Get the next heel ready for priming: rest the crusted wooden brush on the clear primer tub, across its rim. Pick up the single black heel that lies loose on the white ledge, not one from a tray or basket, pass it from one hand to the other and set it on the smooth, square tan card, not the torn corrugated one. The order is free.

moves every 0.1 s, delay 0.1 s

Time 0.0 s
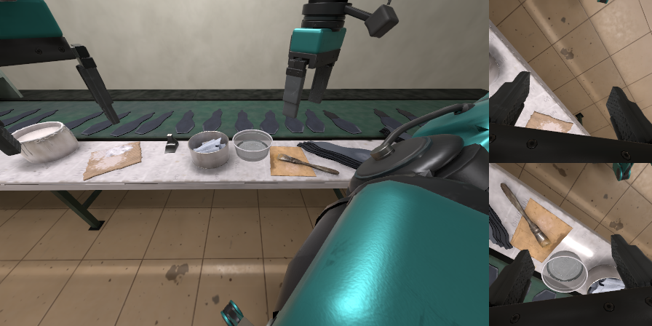C541 R533535340500600500430500429094e597487303 L443528303500600500430500429094e413486237

hold
R500502500 L500502500
R500508500e500508500 L500508500e500508500
R500515500e500516500 L500515500e500516500
R500521500e500521500 L500521500e500521500
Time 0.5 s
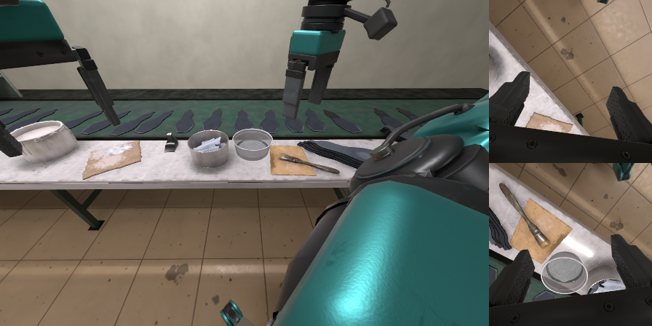C541 R533535340500600500430500429094e597486303 L443529303500600500430500429094e413485237

R500525500e501522500 L500526500e499523500
R500525500e501522501 L500525500e499523500
R500521500e500521500 L500521500e500521500
R500520500e500521500 L500520500e500521500
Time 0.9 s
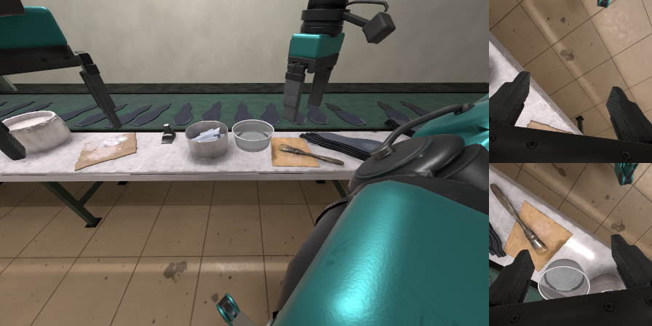C541 R533537340500600500430500429094e597486303 L443530303500600500430500429094e412486237

R500521500e500521500 L500521500e500521500
R500521500e500521500 L500520500e500520500
R500520500e500520500 L500520500e500520500
R500519500e500520500 L500520500e500520500
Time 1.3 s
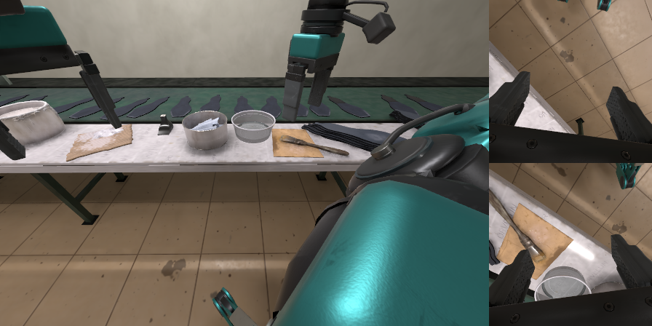C541 R533537340500600500430500429094e597486303 L443530303500600500430500429094e412486237

R500517500e499519500 L500517500e501519500
R500511500e499515499 L500510500e502514500
hold
hold
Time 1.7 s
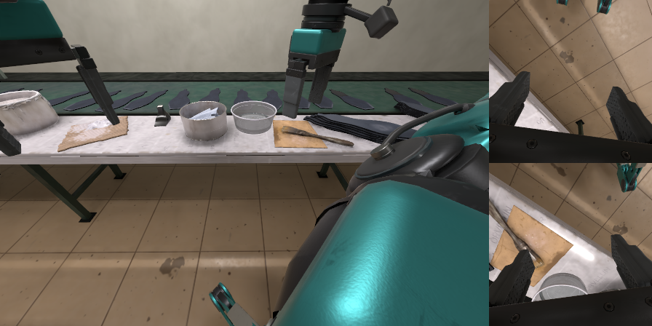C541 R533535340500600500430500429094e597487303 L443528303500600500430500429094e413486237

R500500500
hold
hold
R507505506498497498483
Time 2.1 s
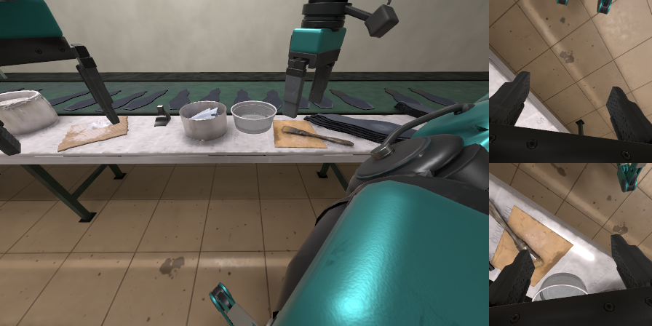C541 R533535340500600500430500429094e597487303 L443528303500600500430500429094e413486237

R515511512496494495467
R522517519493490492500
R527520524492487490461
R531523529492486488500e491505518
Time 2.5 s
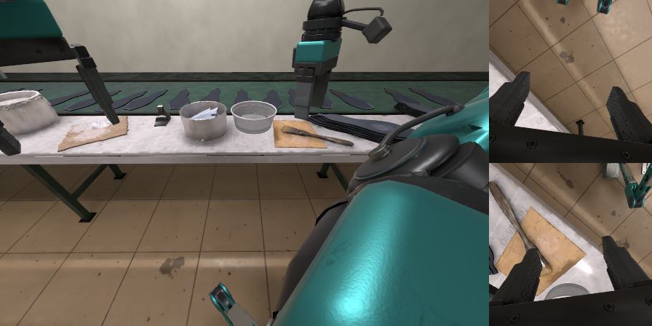C541 R541540346509599492438500421070e596489307 L443528303500600500430500429094e413486237

R533524530492486487500e486495515
R529520526494488489500e487494512
R523514521497491492500e492499510
R517510515499495495500
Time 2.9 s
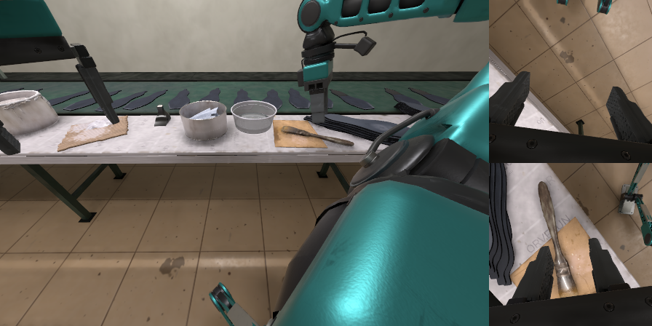C541 R554549358527595485454499411044e591489314 L443528303500600500430500429094e413486237

R511508511
R505504506500499499500
R502501502
hold
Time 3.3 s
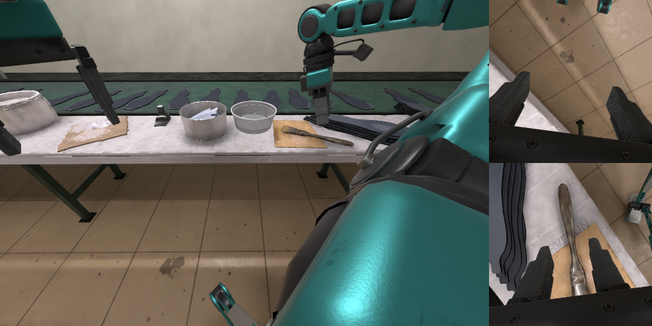C541 R558552362531594485457500409044e590491316 L443528303500600500430500429094e413486237

R500500500
R500501500
R500507500
R501515499
R502520498
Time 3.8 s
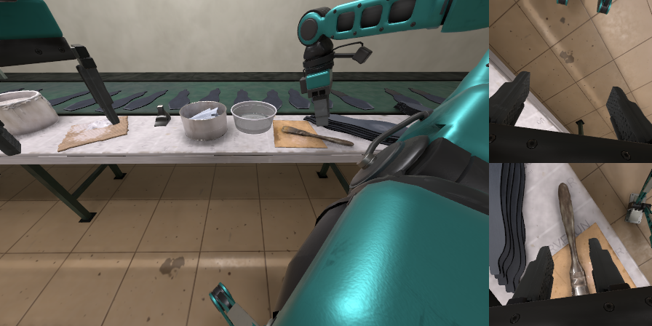C541 R558554362531594485457500410044e591491317 L443528303500600500430500429094e413486237

R503521498
R503519499
R502514499
R502510499
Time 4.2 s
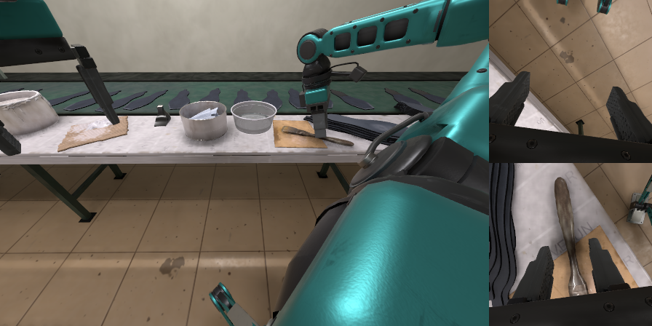C541 R559563361531594485457500410044e592494317 L443528303500600500430500429094e413486237

R502507499
hold
hold
R500500500500501500460
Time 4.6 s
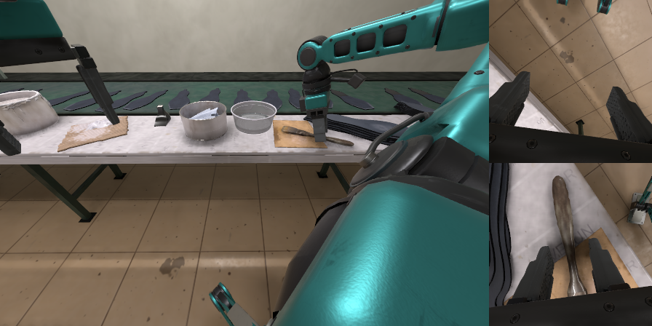C541 R560565361531594485457500409044e592495317 L443528303500600500430500429094e413486237

R500500500500501500460
R500500500500500500460
R500500500500499500460
hold
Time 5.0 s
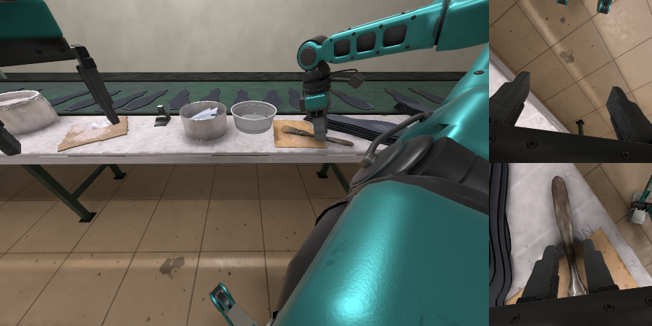C541 R560565361531594485457500410027e592495317 L443528303500600500430500429094e413486237

hold
hold
hold
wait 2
R500490500
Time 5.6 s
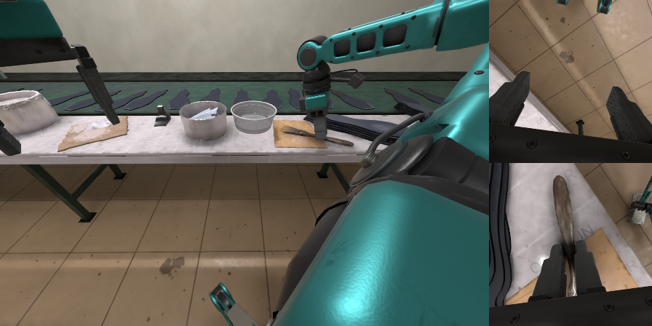C541 R560565361531594485457500410016e592495317 L443528303500600500430500429094e413486237

R500478500
R500466500
R498459500500501500500e495484492
R489458504500504500500e483474496
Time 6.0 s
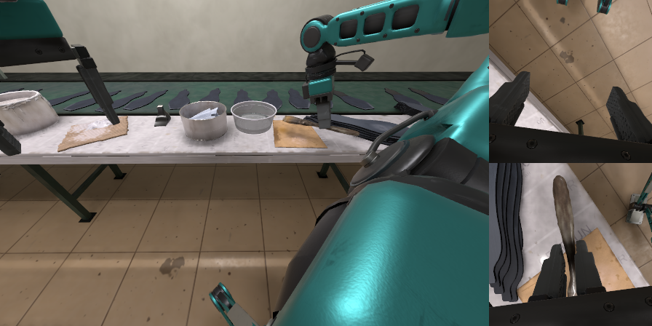C541 R560554361531594486457500410016e592492315 L443528303500600500430500429094e413486237

R477462508500508500500e473474506
R464477513500512500500e466483518
R455493517500515500500e460490525
R451501518500516501500e456493526
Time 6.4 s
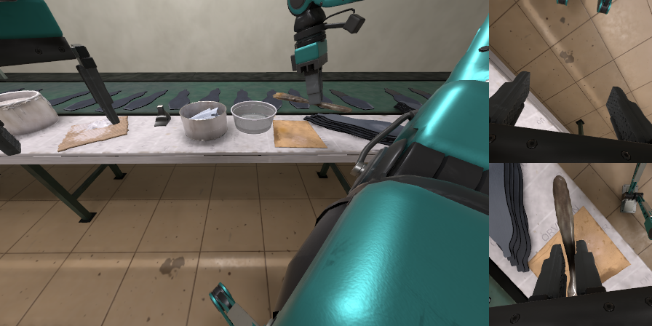C541 R548541365529594481445500417016e581482318 L443528303500600500430500429094e413486237

R450502518500517501500e456498525
R450502519500517501500e455502524
R451504519501517501500e455504521
R457507516501515500500e464510518
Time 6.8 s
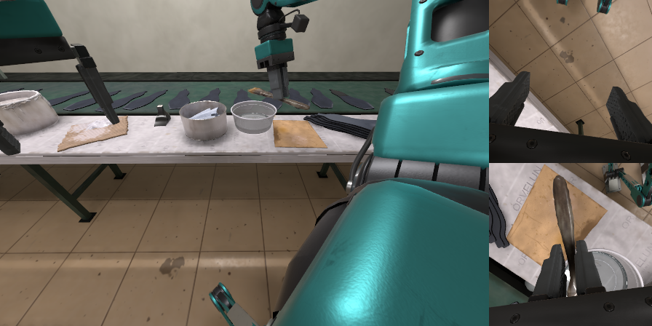C541 R526541373523594474426500433016e561481329 L443528303500600500430500429094e413486237

R466510512501511501500e475516517
R479514509501508501500e485514512
R489515505500505500500
R495513502
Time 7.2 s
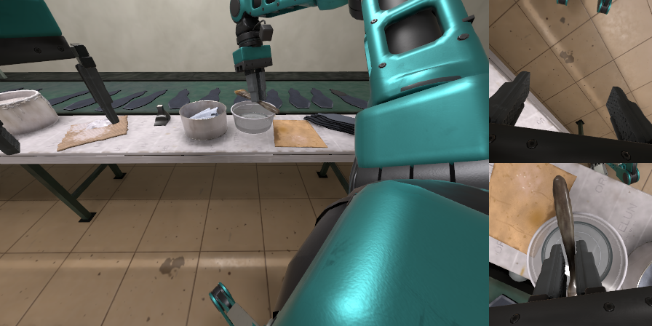C541 R513546378519594471416500445016e548486336 L443528303500600500430500429094e413486237

R499511501
R501508500
R501506500
hold
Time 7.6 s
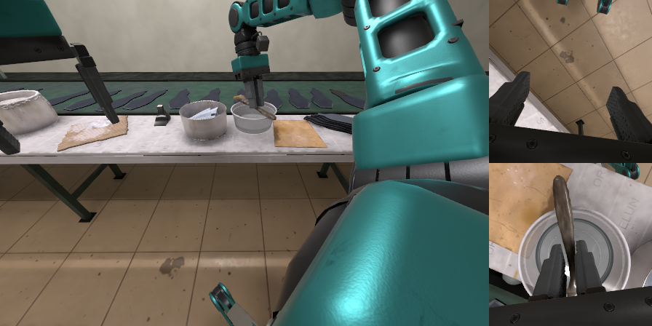C541 R512550378519594471416500446016e547488338 L443528303500600500430500429094e413486237

R500501500
hold
hold
R500500500500500500528
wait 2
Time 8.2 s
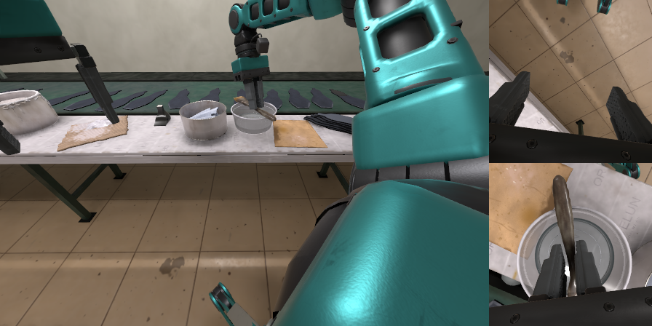C541 R512551379519594471416500446016e547488338 L443528303500600500430500429094e413486237

hold
hold
hold
R500494501 L500501502499497499497
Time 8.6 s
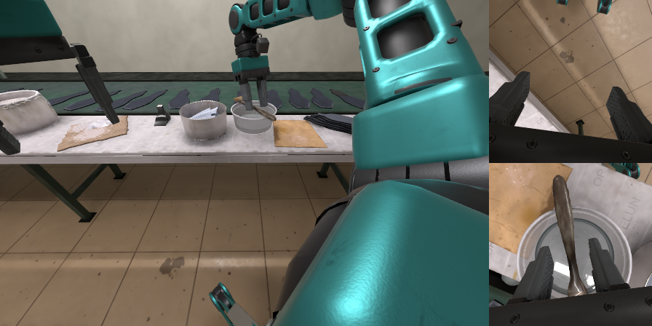C541 R512551379519594471416500446044e547488338 L443528303500600500430500429094e413486237

R499483501 L499503506498492498500
R498471500500504500500 L499506512497485496494
R497462497498510499500 L499508516496479494500
R496465493496517498500e497498499 L499509520496475493497
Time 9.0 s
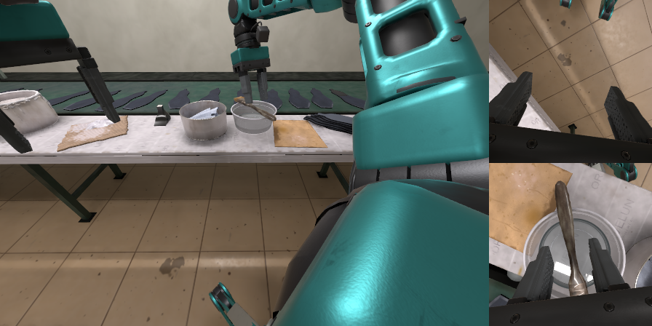C541 R511544379518594470414500448044e546486337 L442529306504600497439500421088e414488240

R496477489495524498500e505503502 L498510523496473492500
R496486486493529498500e509503501 L498510525497471492497
R495489485493530499500e512501499 L498511525498471491500
R494489485493530500500e517501498 L498510525500471490497
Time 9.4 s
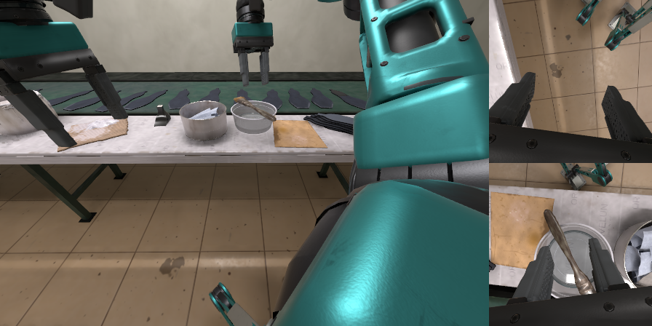C541 R510532374508591459402500480044e547486337 L442534316517598495476499403082e418493247

R495489486493529500500 L498510526501471491500
R495489487493529501500 L498510526502471491497
R494489487493530502500e529503495 L498510527503471491500
R493489487493530503503e534508494 L497509528504471491496
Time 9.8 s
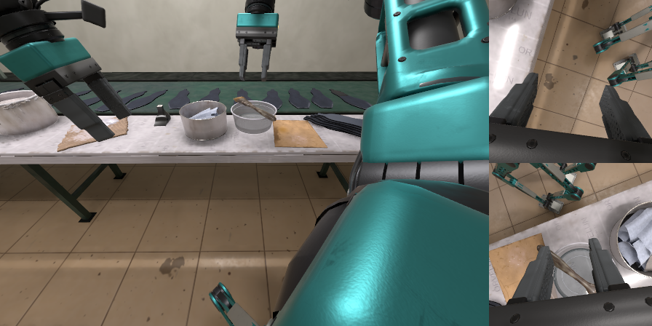C541 R507527368487586451403500525044e556486335 L441538327531595507521500402076e419499251

R493489488493529503500e534509492 L497509528504471491500
R493489489494529504500e536513491 L495509527505471492500
R494489490495530505500e539521492 L495509528507471493500
R495490491495527504500e535523492 L495509528508471494500
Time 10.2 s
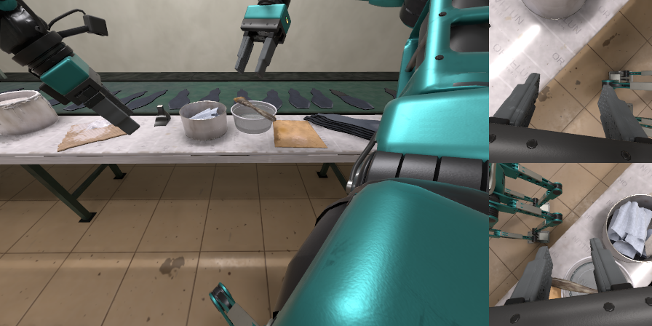C541 R504523363461580455424500565047e572490331 L440542339536589527561499421072e417502251

R495491492496521504500 L493509528508471494500
R496494491498515503500 L492509528509471495497
R497497490499510502500 L493509528509471496500
R498498491499505501500 L492509528510471498497
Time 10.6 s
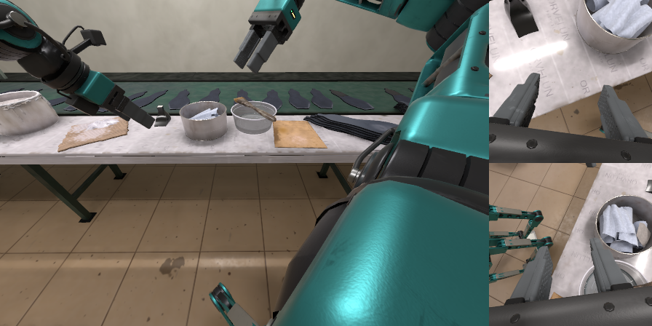C541 R502519359443575467450500586047e584499328 L437547352526581552590499456072e415503250

R499499496499502500500 L491510529510471499500e522488509
L491510529509475499500
L492509529507481500500
R500500500 L493508526504488501500e521519519
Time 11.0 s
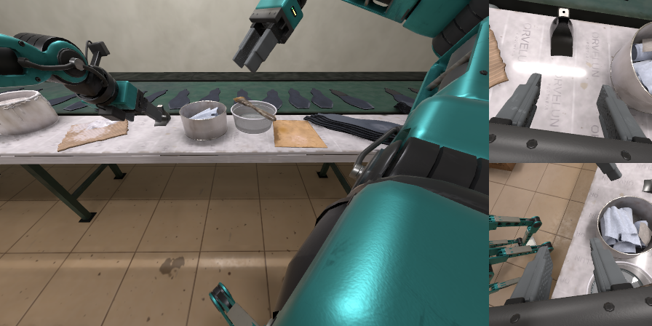C541 R501518356441574469454500589047e586500327 L433551365503572569600499496069e424500254

L496507521502495501500
L497505513501498501500
L499502505
hold
